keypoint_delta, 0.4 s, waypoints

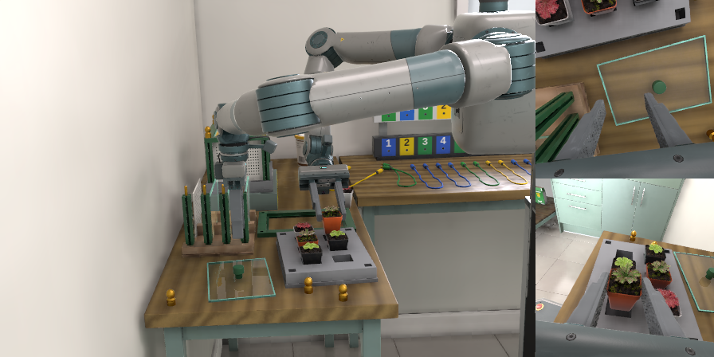R 132 495 1526, 5 44 -90, -100 -1 -6, 48. L -92 487 1432, -1 100 0, -1 0 -100, 60. Base. Camera 586, -1 25 97, 100 5 0

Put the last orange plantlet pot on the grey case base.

R501529502495501499504501499 L500500500 B500500500
